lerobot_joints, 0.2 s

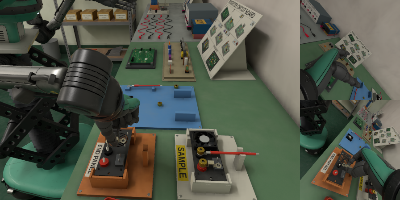R joints -11 61 38 70 96 -103 -99, 309 -591 86, 1 1 -100, 36 93 1, 0, tips 15 37 124, 16 56 125, 7 44 64, -10 41 58, -21 41 52. L joints 4 15 -23 144 6 -58 97, 447 10 268, 41 -89 -21, -89 -45 13, 96, tips 15 12 123, 21 -106 124, 4 -106 125, -13 -107 122, -28 -104 102. Torso joints 235. Camera 301 -926 399, 21 80 -56, 96 -27 -3
{"right_j1.pos": -10.5, "right_j2.pos": 60.6, "right_j3.pos": 38.0, "right_j4.pos": 70.3, "right_j5.pos": 95.7, "right_j6.pos": -102.7, "right_j7.pos": -98.6, "right_grip.pos": 0, "right_thumb_x.pos": 15.1, "right_thumb_y.pos": 36.5, "right_thumb_z.pos": 124.5, "right_index_x.pos": 16.2, "right_index_y.pos": 55.5, "right_index_z.pos": 125.4, "right_middle_x.pos": 6.7, "right_middle_y.pos": 44.2, "right_middle_z.pos": 64.4, "right_ring_x.pos": -10.3, "right_ring_y.pos": 41.5, "right_ring_z.pos": 57.9, "right_little_x.pos": -21.5, "right_little_y.pos": 40.9, "right_little_z.pos": 52.2, "left_j1.pos": 3.7, "left_j2.pos": 14.7, "left_j3.pos": -23.3, "left_j4.pos": 143.6, "left_j5.pos": 5.9, "left_j6.pos": -57.8, "left_j7.pos": 96.5, "left_grip.pos": 100, "left_thumb_x.pos": 15.0, "left_thumb_y.pos": 12.0, "left_thumb_z.pos": 123.1, "left_index_x.pos": 21.1, "left_index_y.pos": -105.6, "left_index_z.pos": 124.2, "left_middle_x.pos": 4.0, "left_middle_y.pos": -106.2, "left_middle_z.pos": 125.3, "left_ring_x.pos": -12.6, "left_ring_y.pos": -106.9, "left_ring_z.pos": 121.5, "left_little_x.pos": -28.1, "left_little_y.pos": -104.4, "left_little_z.pos": 102.2, "t1.pos": 234.6}

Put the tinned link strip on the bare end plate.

{"right_j1.pos": -10.0, "right_j2.pos": 61.7, "right_j3.pos": 36.8, "right_j4.pos": 64.8, "right_j5.pos": 94.7, "right_j6.pos": -103.0, "right_j7.pos": -104.0, "right_grip.pos": 0, "right_thumb_x.pos": 16.2, "right_thumb_y.pos": 45.1, "right_thumb_z.pos": 121.5, "right_index_x.pos": 17.3, "right_index_y.pos": 48.3, "right_index_z.pos": 122.5, "right_middle_x.pos": 6.6, "right_middle_y.pos": 44.1, "right_middle_z.pos": 64.2, "right_ring_x.pos": -10.5, "right_ring_y.pos": 41.7, "right_ring_z.pos": 57.8, "right_little_x.pos": -20.6, "right_little_y.pos": 40.0, "right_little_z.pos": 52.6, "left_j1.pos": 3.7, "left_j2.pos": 14.7, "left_j3.pos": -23.2, "left_j4.pos": 143.6, "left_j5.pos": 5.9, "left_j6.pos": -57.8, "left_j7.pos": 96.5, "left_grip.pos": 100, "left_thumb_x.pos": 15.0, "left_thumb_y.pos": 11.9, "left_thumb_z.pos": 123.1, "left_index_x.pos": 21.1, "left_index_y.pos": -105.6, "left_index_z.pos": 124.2, "left_middle_x.pos": 4.0, "left_middle_y.pos": -106.2, "left_middle_z.pos": 125.3, "left_ring_x.pos": -12.6, "left_ring_y.pos": -106.9, "left_ring_z.pos": 121.5, "left_little_x.pos": -28.1, "left_little_y.pos": -104.4, "left_little_z.pos": 102.2, "t1.pos": 234.6}
